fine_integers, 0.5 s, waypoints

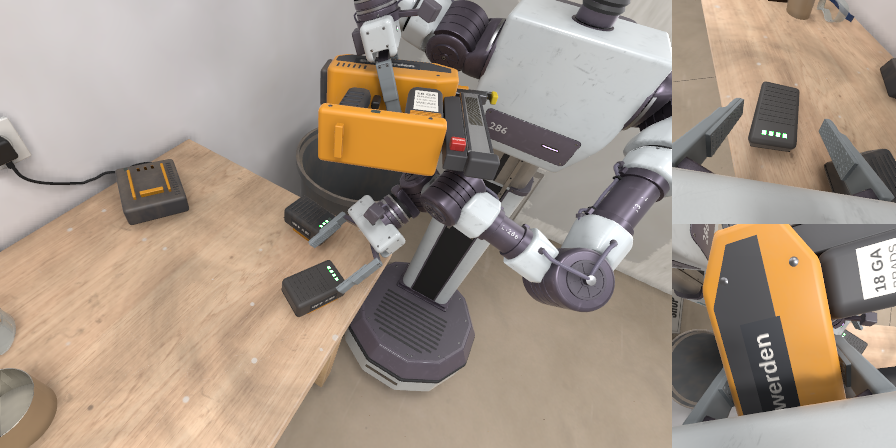R 286 -237 1215, -5 45 -89, 94 31 10, 86. L 496 -218 974, 69 -40 -60, -50 -86 0, 104. Camera 859 -70 1526, -62 -25 -75, -50 85 13
28561,-23716,121460,-15998,-22760,-4996,8565,49556,-21757,97392,25277,-6836,12614,10354

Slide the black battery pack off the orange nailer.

28607,-23709,122173,-15928,-22914,-5580,7600,49822,-21448,97436,25580,-6377,12769,10353
